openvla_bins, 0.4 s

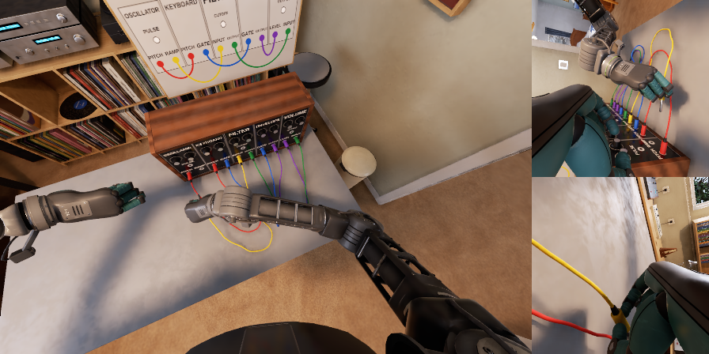R -216 93 603, -30 -17 94, -86 47 -19, 3, tips 17 33 107, 18 58 109, 6 45 62, -10 43 56. L -346 37 458, 4 -33 94, -100 -5 3, 14, tips 17 -27 107, 17 -67 108, 6 -43 75, -10 -40 66. Base. Head -5 68. Camera 1517, 0 -37 -93

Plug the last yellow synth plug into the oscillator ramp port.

124 91 149 125 136 141 0 128 128 128 128 128 128 128 128 128 128 128 128 128 128 128 128 128 128 37 128 128 128 128 128 128 128 128 128 128 128 128 128 128 128 128 128
